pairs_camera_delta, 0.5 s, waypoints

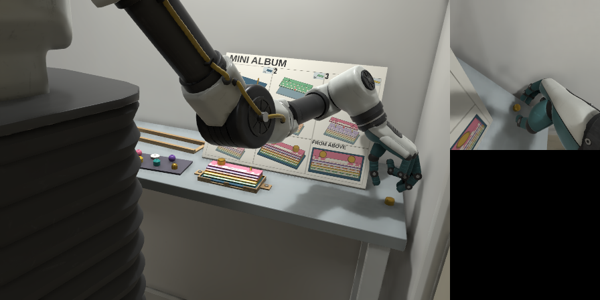R 352 69 807, -4 93 36, 93 17 -33, 32, tips 15 23 124, 24 70 125, 6 71 125, -10 40 66, -21 39 60. Base. Camera 390, 4 -93 -36

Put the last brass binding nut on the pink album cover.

position x=+7 y=+33 z=+8 rotation rx=+0.0 ry=+0.5 rz=+0.1 grip=-1 thumb thumb_x=+0 thumb_y=-1 thumb_z=+0 middle middle_x=+0 middle_y=+1 middle_z=+0 ring ring_x=+0 ring_y=+0 ring_z=+0 little little_x=+0 little_y=+0 little_z=+0 | base forward=+0 left=+0 turn_left=+0.0
